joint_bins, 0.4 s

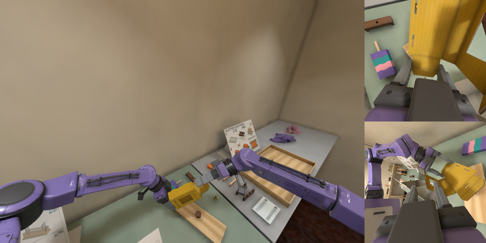R joints 96 50 83 94 -9 -68 -3, 512 -55 1157, -13 87 -47, 66 -27 -70, 44. L joints 103 37 61 95 -47 -50 -27, 543 68 994, 8 -49 -87, -99 -15 -1, 65. Torso joints 835. Base. Camera 143 3 1587, 92 3 -39, 4 -100 0

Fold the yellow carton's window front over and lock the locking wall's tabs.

122 124 130 126 128 131 117 118 128 128 128 128 128 128 128 164 128 128 128 128
